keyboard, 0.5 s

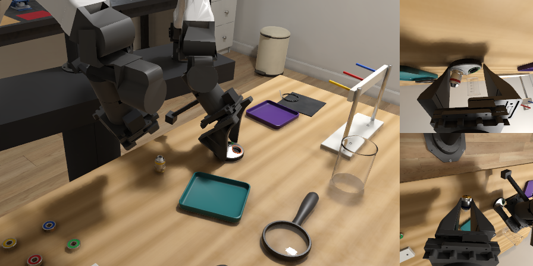R -124 411 668, 20 92 35, 75 -37 55, 21. L 91 495 749, 62 74 -26, 39 -1 92, 75. Camera 510, 3 52 85, 100 -6 0

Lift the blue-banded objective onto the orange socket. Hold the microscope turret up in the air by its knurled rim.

R> x10 L> f2 s2 x15
